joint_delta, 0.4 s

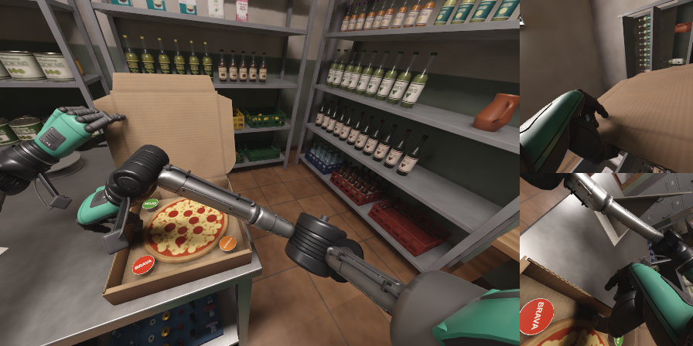R joints 67 4 -56 95 46 -76 -17, 500 159 909, 30 0 -95, 16 99 5, 30, tips 15 16 124, 15 78 125, 7 43 74, -10 40 66, -22 39 59. L joints 54 19 -4 69 122 -60 -122, 703 161 1072, 81 -59 -9, 34 57 -75, 29, tips 15 -16 124, 15 -77 126, 6 -44 74, -10 -41 66, -21 -39 60. Torso joints 193. Base. Head -20 25. Camera 171 -31 1256, 76 -31 -58, -34 -94 6

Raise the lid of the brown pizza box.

R502601563593566538442501t500500500i500500500m499500499l500500500 L498500499504499503503499t501499501i500501500m500500500r500500500l500500500 B500500500
